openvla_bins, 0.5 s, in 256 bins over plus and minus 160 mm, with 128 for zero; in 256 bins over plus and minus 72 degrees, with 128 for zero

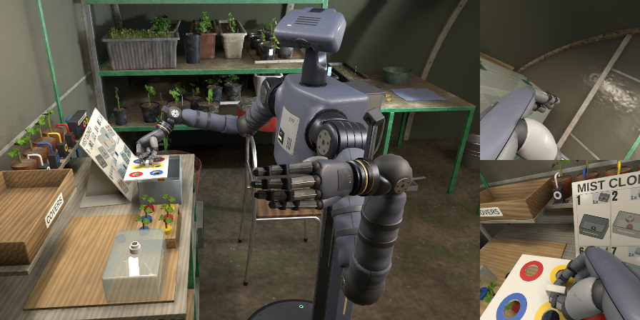R -346 8 1492, 11 92 -37, -99 9 -7, 0, tips 15 36 124, 16 58 125, 7 45 63, -10 43 56, -22 42 51. L 46 20 649, -96 2 27, 27 -6 96, 96, tips 15 12 123, 21 -106 124, 4 -106 125, -13 -107 122, -28 -104 102. Base. Camera 828, 0 -90 -43

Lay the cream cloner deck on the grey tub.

150 108 185 126 128 126 0 128 128 128 128 128 128 128 128 128 128 128 128 128 128 128 128 128 128 128 128 128 255 128 128 128 128 128 128 128 128 128 128 128 128 128 128 128 128 128 128
